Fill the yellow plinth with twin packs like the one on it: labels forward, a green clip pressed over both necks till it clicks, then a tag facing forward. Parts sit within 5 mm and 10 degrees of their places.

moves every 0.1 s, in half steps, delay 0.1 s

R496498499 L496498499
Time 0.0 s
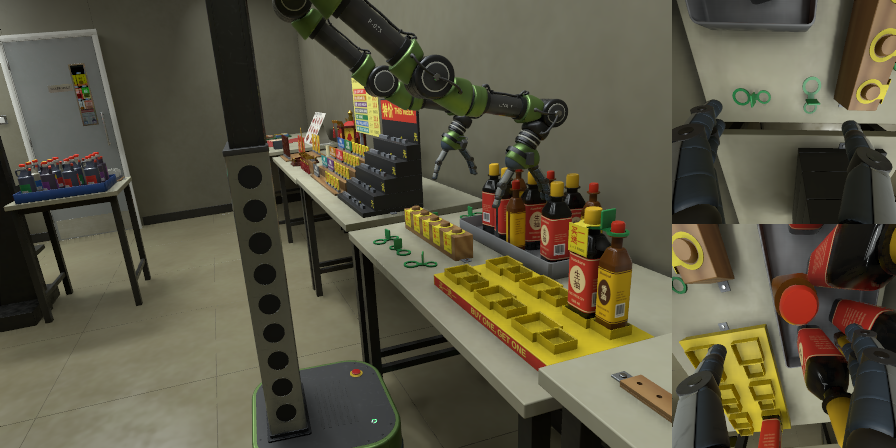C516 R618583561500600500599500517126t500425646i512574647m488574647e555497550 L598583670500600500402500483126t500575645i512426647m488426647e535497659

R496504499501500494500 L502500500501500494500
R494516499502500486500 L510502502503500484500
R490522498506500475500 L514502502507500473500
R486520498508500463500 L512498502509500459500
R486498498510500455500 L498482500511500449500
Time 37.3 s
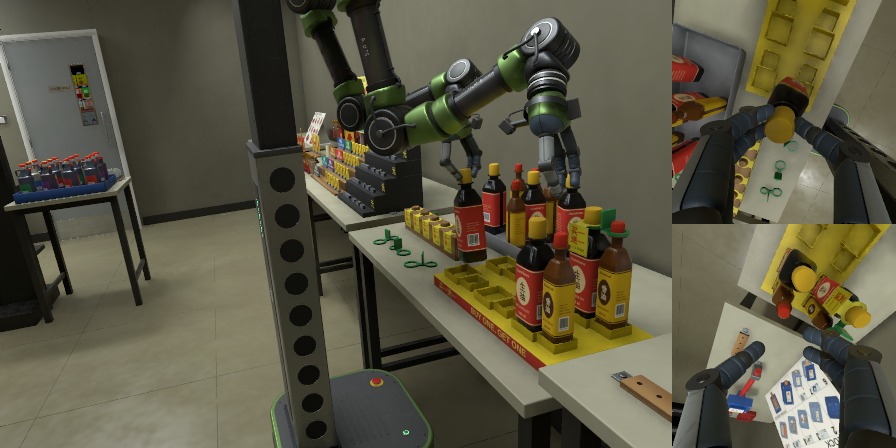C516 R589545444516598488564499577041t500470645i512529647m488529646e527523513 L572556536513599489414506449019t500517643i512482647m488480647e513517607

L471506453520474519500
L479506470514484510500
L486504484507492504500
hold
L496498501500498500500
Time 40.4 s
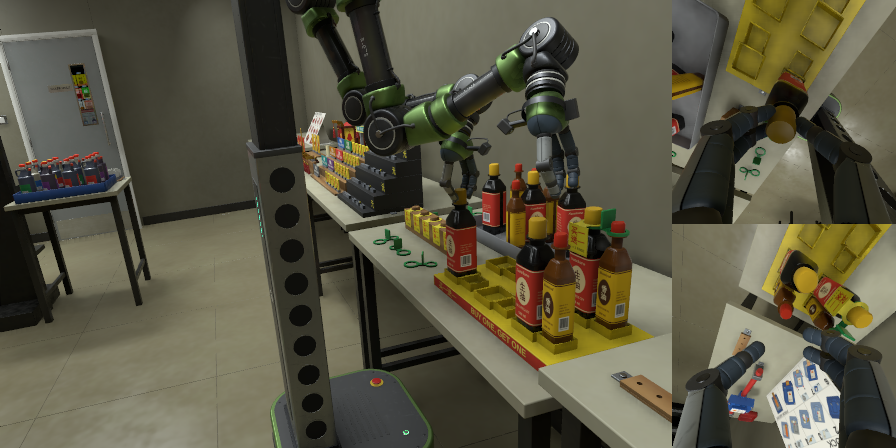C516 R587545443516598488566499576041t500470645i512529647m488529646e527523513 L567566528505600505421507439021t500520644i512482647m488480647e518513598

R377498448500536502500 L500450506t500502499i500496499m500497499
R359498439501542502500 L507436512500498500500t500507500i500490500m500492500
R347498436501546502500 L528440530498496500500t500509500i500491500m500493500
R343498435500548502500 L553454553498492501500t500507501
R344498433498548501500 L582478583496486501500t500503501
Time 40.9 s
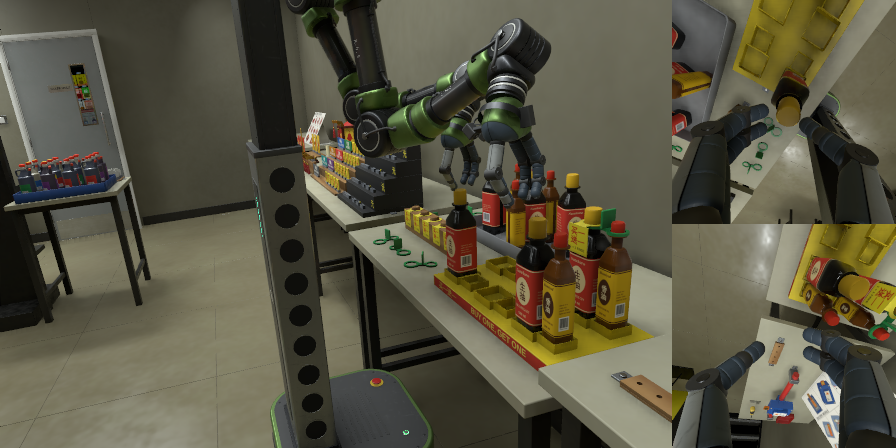C516 R564545434513598485581498558041t500470645i512529647m488529646e521523514 L569558529505600505421507439037t500527645i512473647m488473647e519513598

R342498433498548501500 L605498605496484501500
R342498433498546501500 L618514621496482501500
R344498433498546501500 L623520626498482501500
R353498438498544501500 L624524629498482501500
R366498443498540500500 L623522626498484501500
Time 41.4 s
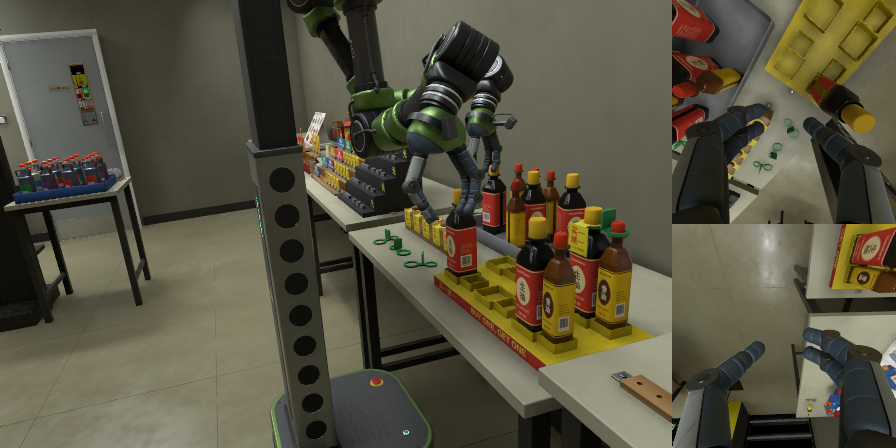C516 R533545422507598482595499530041t500470645i512529647m488529646e519523512 L590557548503600502428504431042t500530646i512471647m488471647e527511604

R396498455498530500500 L617522623500486502500
R425498469498522501500 L607520614500486502500
R459498483498512501500 L586516592500488502500
L559510567
L532504537
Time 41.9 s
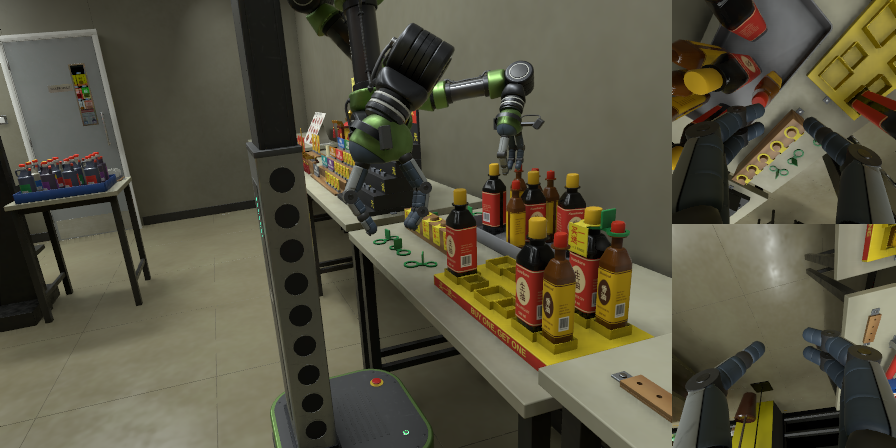C516 R513545414503598480600499510041t500470645i512529647m488529646e517522506 L614562570501600501436502423042t500530646i512471647m488471647e542503611

L514500518
hold
hold
hold
hold
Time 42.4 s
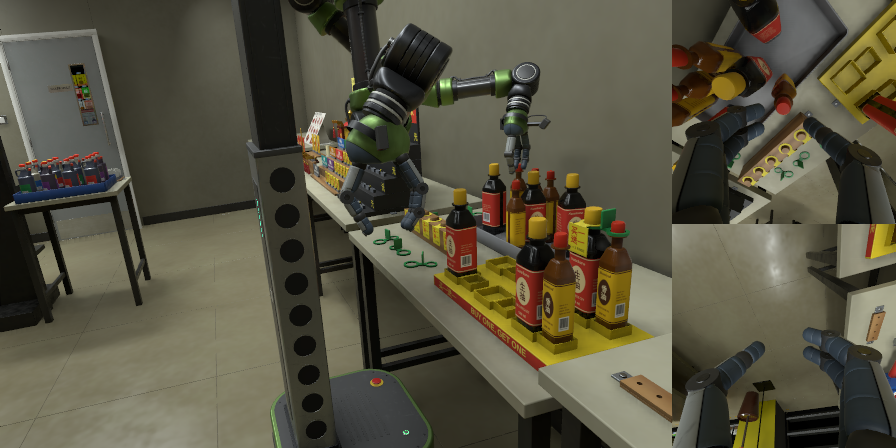C516 R512545413503598479600499509041t500470645i512529647m488529646e517522506 L618562574501600501437501423042t500530646i512471647m488471647e546501612

L498512501t500495500i500505500m500506500
L498528500500502498500
L496544499t500495500i500505500m500506500
L496550499t500495500i500505500m500506500
L496548501500502500500t500495500i500505500m500506500
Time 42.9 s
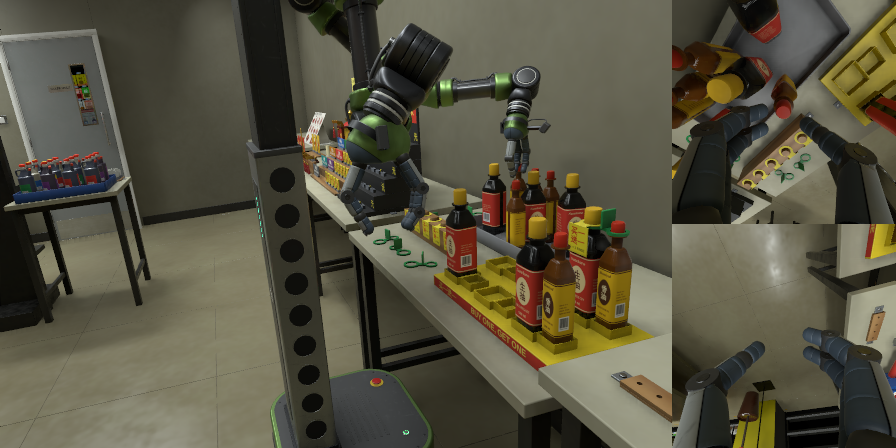C516 R512545413503598479600499509041t500470645i512529647m488529646e517522506 L618566574501600501436502423033t500526645i512475647m488476647e546501612

L498540501t500495500i500505500m500506500
Lt500495500i500505500m500506500
L498512501t500495500i500505500m500506500
Lt500495500i500505500m500506500
Lt500495500i500505500m500506500
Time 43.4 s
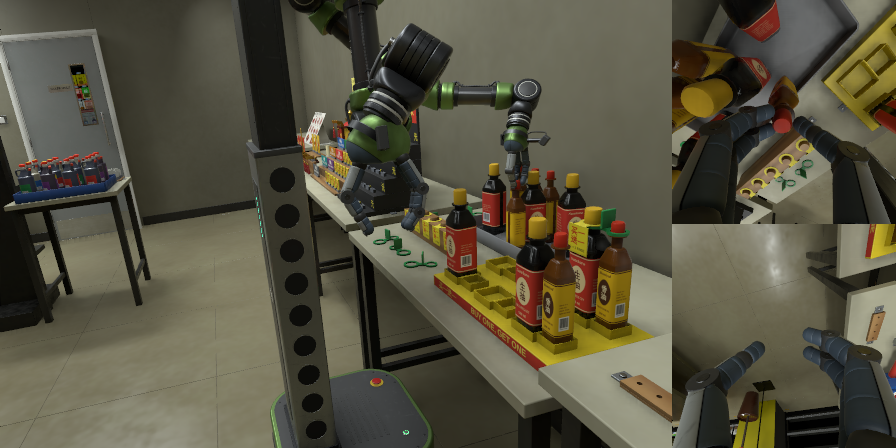C516 R512545413503598479600499509041t500470645i512529647m488529646e517522506 L618573574501600502436502424018t500518646i512482647m488484647e548499611

Lt500501500i500506500m500501499
Lt500493497i500505498m500507497
Lt500480490i500514493m500517492
L498498501t500473486i500518491m500522490
L498488501
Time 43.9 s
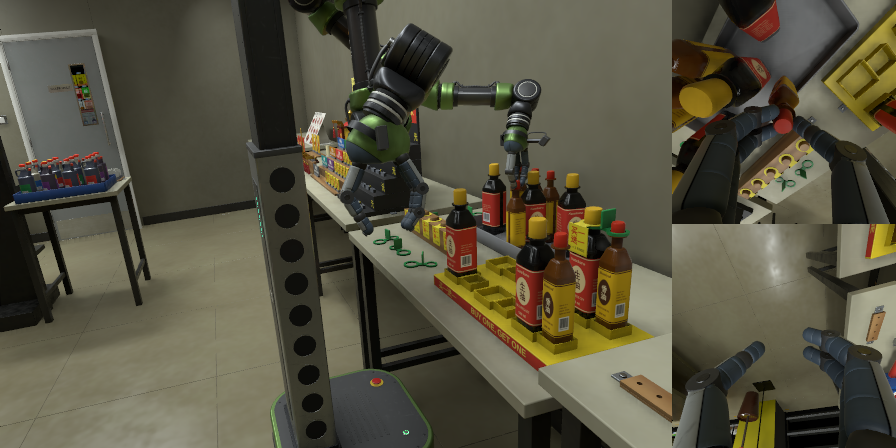C516 R512545413503598479600499509041t500470645i512529647m488529646e517522506 L618574574501600502436502424011t500515645i512487646m488487647e548499611

L498476501t500476488
L498458501t500473486i500520491m500524489
L496448499t500477488i500518492m500522490
L498444493499506498500t500475487i500519491m500523489
L500450485499512498500t500472485i500522490m500526487
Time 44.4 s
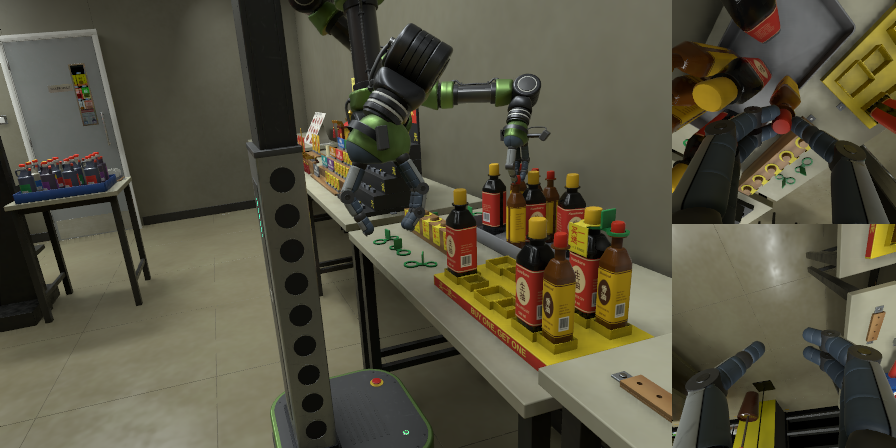C516 R512545413503598479600499509041t500470645i512529647m488529646e517522506 L618569574501600502436502424010t500514644i512487646m488487647e547500611

L504460476497518497500t500470482i500524488m500528485
L506466467497522497500t500468481i500525487m500530484
L510470453497528495500
L511468439498538493500t500469481
L514468421497552489500
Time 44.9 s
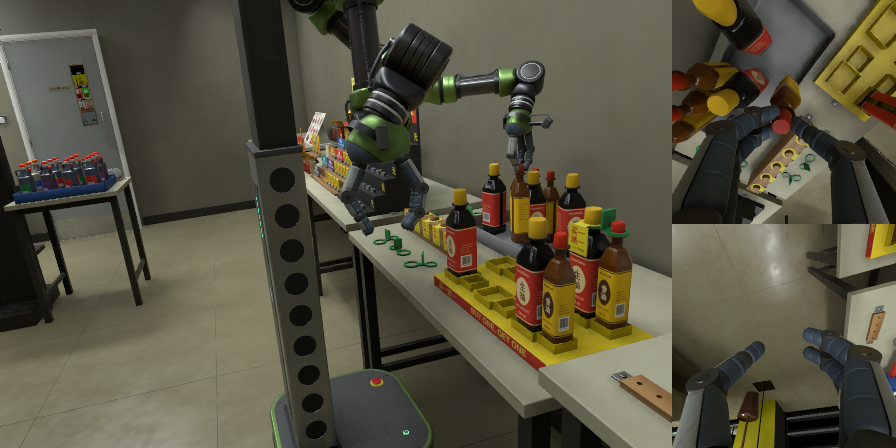C516 R512545413503598479600499509041t500470645i512529647m488529646e517522506 L619561569503600500427502432009t500514644i512487646m488487647e548498609

L513470406495568486500
L507478399494580482500
L499484399495590478500
L487492404496594476500
L479496410498596475500
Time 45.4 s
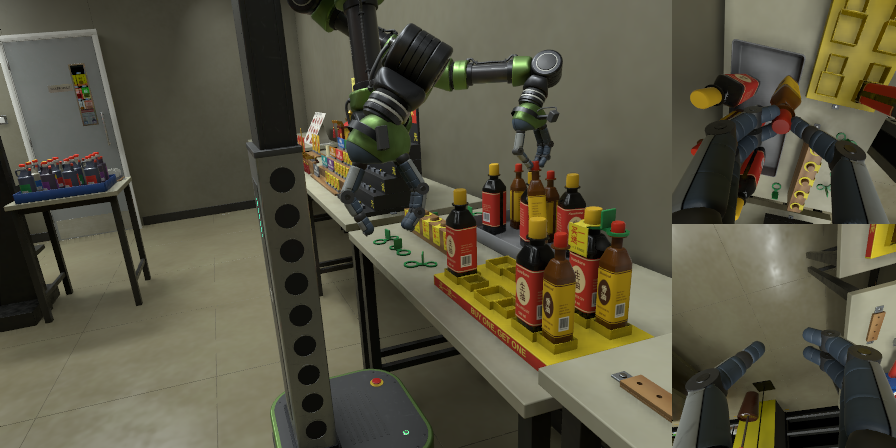C516 R512545413503598479600499509041t500470645i512529647m488529646e517522506 L622557551511599493405509470009t500514644i512487646m488487647e555486597

R495498503 L474498417503596474500
L468500422504596474500
L465498427508596477500
L459500434511596480500
L454500439515596483500
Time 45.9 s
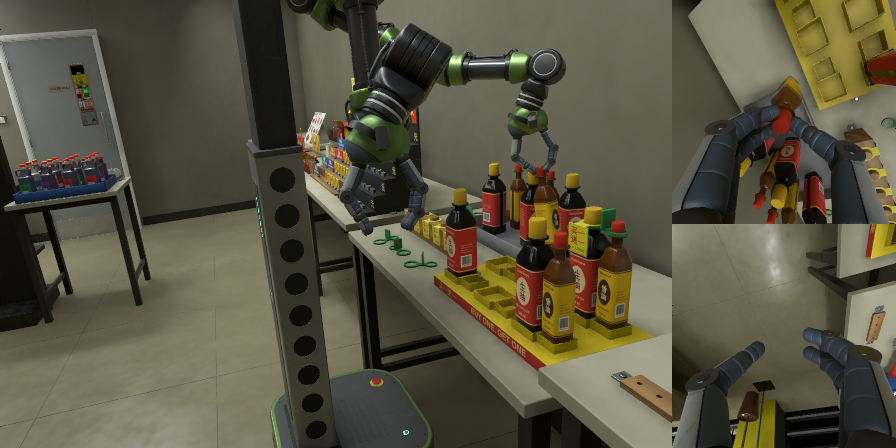C516 R512545413503598479600499509041t500470645i512529647m488529646e517522506 L617557534520596483410525534009t500513644i512487646m488487647e551483585

L448500444518596488500t500470483i500526487
L443496448520598493500
L438494451522598495500
L433494456523598498500
L426494459523596500500
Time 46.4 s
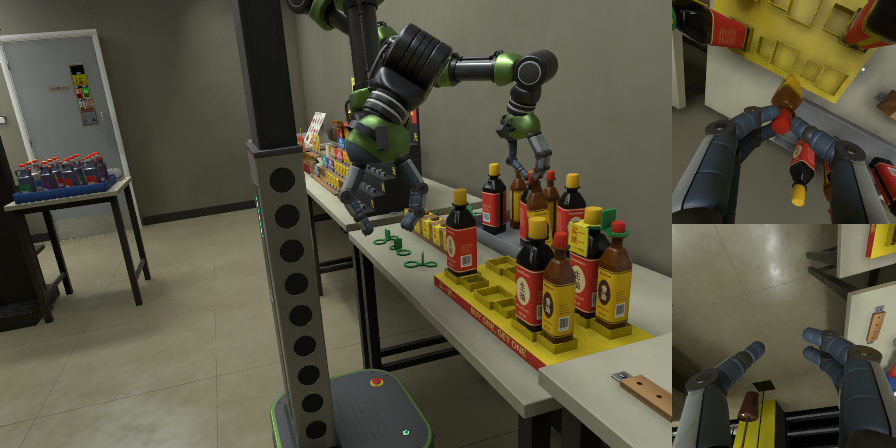C516 R512545413503598479600499509041t500470645i512529647m488529646e517522506 L607557522516597481454524585009t500513644i512487646m488487647e544482576

L419492463520596501500
L414492466518592502500
L411494475516584504500
L416496483513574505500
L426496491509558504500
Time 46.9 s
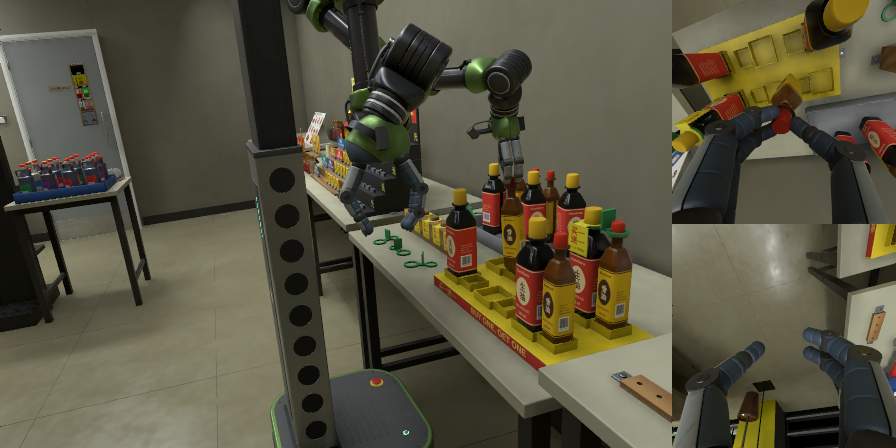C516 R512545413503598479600499509041t500470645i512529647m488529646e517522506 L591556515505599488515511598009t500513644i512487646m488487647e532490572

L437498496507546504500
L445502498505534503500
L451504500505530503500
L452508502505526503500
L456510503503524505500
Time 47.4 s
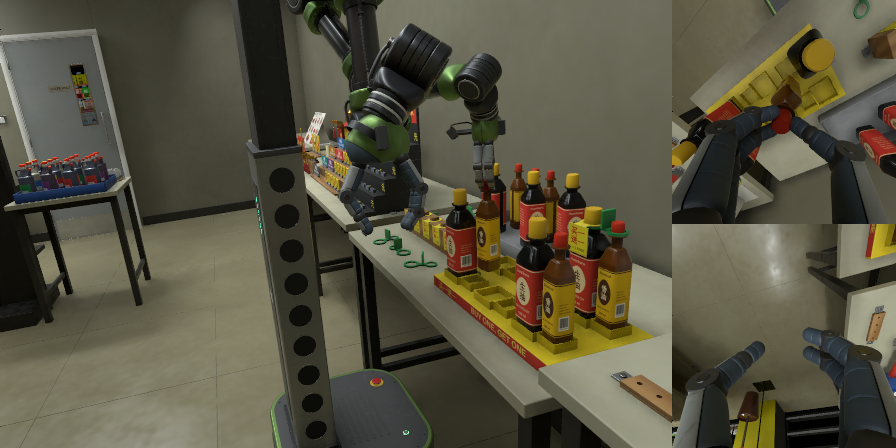C516 R512545413503598479600499509041t500470645i512529647m488529646e517522506 L579557514500600493546507588009t500513644i512487646m488487647e523498575

L462510503503520503500
L470508503501514502500
L481504503501508502500
hold
hold
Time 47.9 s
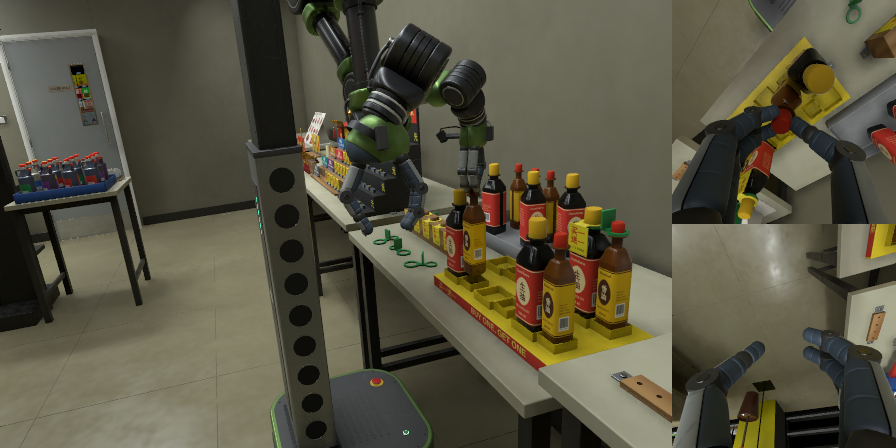C516 R512545413503598479600499509041t500470645i512529647m488529646e517522506 L572559515497600495557506582009t500513644i512487646m488487647e519501577

hold
Li500526486m500531483
hold
L498498501
L496498501
L494500500500498498500
L490500499500496498500
L490502499500494500500
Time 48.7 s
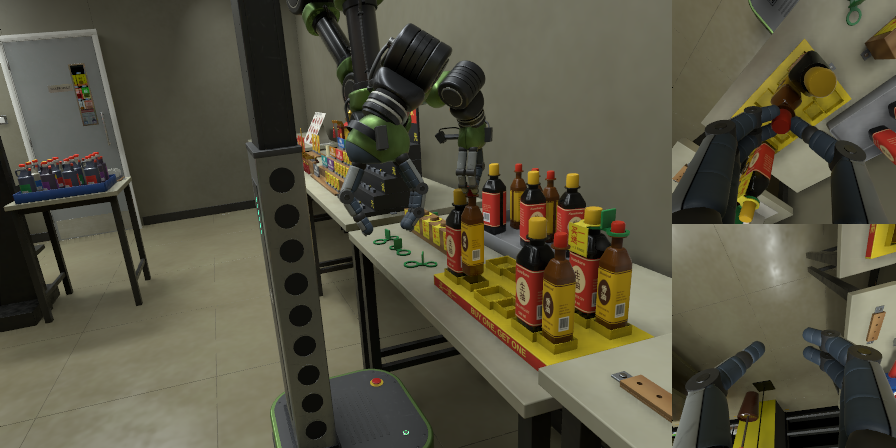C516 R512545413503598479600499509041t500470645i512529647m488529646e517522506 L571559515496600496557506582009t500513644i512487646m488487647e518502577

L490502499500492500500
L490502499t500471484
L490502499500494500500
L490504499500494500500
L492504500
